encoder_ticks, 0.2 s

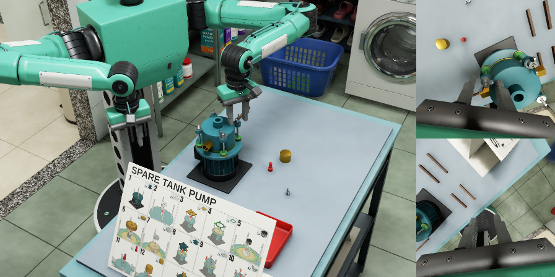R joints 129 51 -120 112 -68 83 63, 519 -264 260, -1 -1 -100, -16 -99 1, 32. L joints 97 29 -88 103 97 -94 -117, 550 75 215, 0 0 -100, -20 -98 -1, 38. Torso joints 630. Base. Camera 1564 -676 1123, -67 42 -61, 56 83 -4
3514,2624,681,3327,1280,2997,2767,32,3157,2376,1046,3220,3153,979,718,38,630,0,0,2048

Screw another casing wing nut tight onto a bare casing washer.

3514,2624,682,3327,1280,2998,2766,32,3170,2375,1029,3218,3164,989,1028,38,630,0,0,2048
